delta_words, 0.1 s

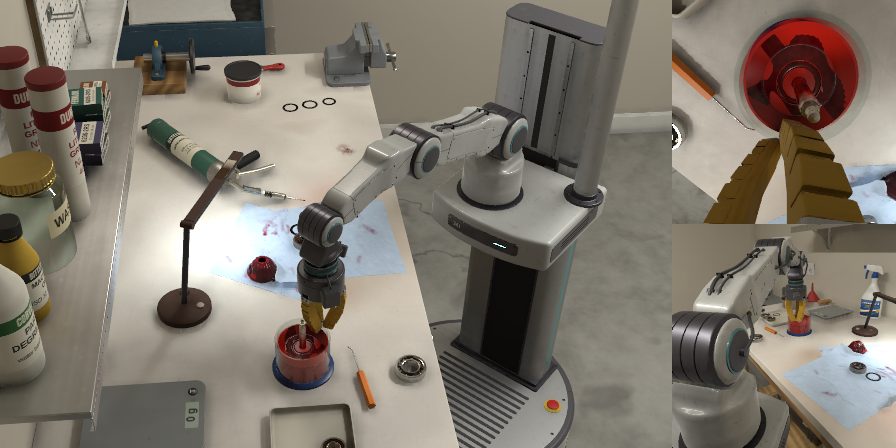R -19 1251 1275, 0 100 1, -98 0 19, 4. Camera 1326, 0 62 79, 100 -1 0

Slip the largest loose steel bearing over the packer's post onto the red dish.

R up 2 away 1 tipaway 0 close 4
